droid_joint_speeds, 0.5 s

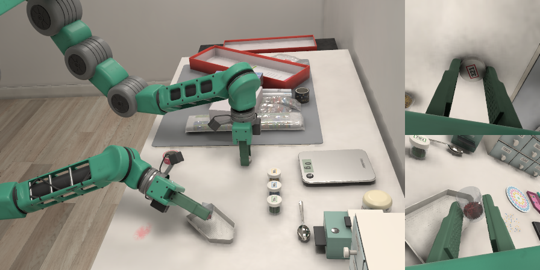R joints -11 -24 -3 131 125 56 -17, 475 -259 796, 87 -32 -38, 1 -75 66, 30. L joints -21 33 3 75 125 142 142, 541 32 742, 0 0 -100, 6 100 0, 34. Torso joints 316. Camera 623 -1021 1474, -16 84 -52, 99 12 -10

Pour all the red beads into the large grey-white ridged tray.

[0.00, 0.00, 0.00, 0.00, -0.01, 0.00, -0.02, 1.00, 0.00, 0.00, 0.01, 0.00, -0.01, 0.02, -0.01, 0.53, 0.000]
